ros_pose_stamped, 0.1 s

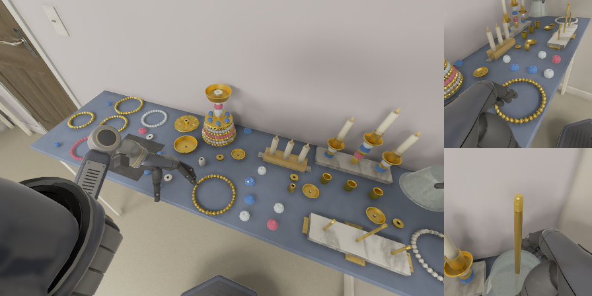R 634 -481 131, 29 50 -82, 87 -50 0, 83, tips 15 -2 125, 21 94 126, 4 98 125, -13 96 121, -27 94 108. L 324 262 94, -31 -37 -88, -77 64 0, 96, tips 15 12 123, 21 -106 124, 4 -106 125, -13 -107 122, -28 -104 102. Base. Camera 106 27 629, 60 23 -76, 36 -93 0
right_pose: {position: {x: 0.6343, y: -0.4809, z: 0.1311}, orientation: {x: -0.826, y: -0.477, z: -0.261, w: 0.152}}
right_gripper: {position: 0.0831}
right_thumb: {thumb_x: 0.0147, thumb_y: -0.0021, thumb_z: 0.1247}
right_index: {index_x: 0.0211, index_y: 0.0940, index_z: 0.1257}
right_middle: {middle_x: 0.0038, middle_y: 0.0980, middle_z: 0.1254}
right_ring: {ring_x: -0.0126, ring_y: 0.0958, ring_z: 0.1214}
right_little: {little_x: -0.0273, little_y: 0.0935, little_z: 0.1076}
left_pose: {position: {x: 0.3241, y: 0.2616, z: 0.0943}, orientation: {x: 0.410, y: -0.878, z: 0.106, w: 0.224}}
left_gripper: {position: 0.0960}
left_thumb: {thumb_x: 0.0150, thumb_y: 0.0120, thumb_z: 0.1231}
left_index: {index_x: 0.0211, index_y: -0.1057, index_z: 0.1242}
left_middle: {middle_x: 0.0040, middle_y: -0.1062, middle_z: 0.1253}
left_ring: {ring_x: -0.0125, ring_y: -0.1069, ring_z: 0.1215}
left_little: {little_x: -0.0281, little_y: -0.1044, little_z: 0.1022}
base: {forward: 0.0000, left: 0.0000, turn_left: 0.000}

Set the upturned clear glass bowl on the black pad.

right_pose: {position: {x: 0.6340, y: -0.4810, z: 0.1320}, orientation: {x: -0.826, y: -0.477, z: -0.261, w: 0.151}}
right_gripper: {position: 0.0682}
right_thumb: {thumb_x: 0.0142, thumb_y: 0.0200, thumb_z: 0.1258}
right_index: {index_x: 0.0208, index_y: 0.0829, index_z: 0.1266}
right_middle: {middle_x: 0.0041, middle_y: 0.0919, middle_z: 0.1254}
right_ring: {ring_x: -0.0125, ring_y: 0.0911, ring_z: 0.1223}
right_little: {little_x: -0.0272, little_y: 0.0936, little_z: 0.1079}
